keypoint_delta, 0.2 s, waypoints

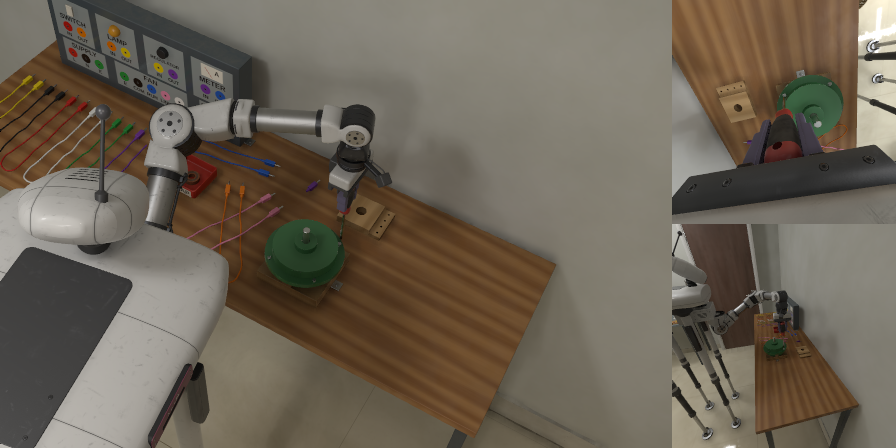R 131 1333 1132, 0 100 0, -49 0 -87, 32. Base. Camera 1569, 6 78 62, 100 -8 0

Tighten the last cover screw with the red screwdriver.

R500518501484501473515501527 B500500500
